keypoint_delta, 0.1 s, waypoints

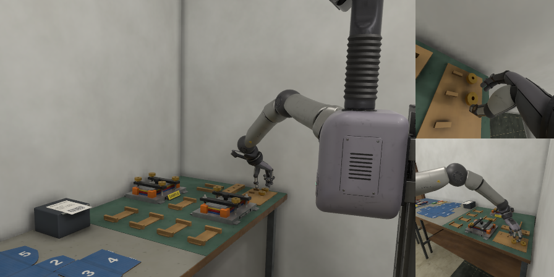R 230 410 1485, 0 100 1, 86 -1 50, 42, tips 12 12 105, 19 67 105, 5 67 105, -8 34 56. Base. Camera 1307, 0 15 99, 100 -2 0

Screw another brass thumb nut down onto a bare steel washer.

R500517500497500497505500502t500500500i500500500m500501500r500500500 B500500500
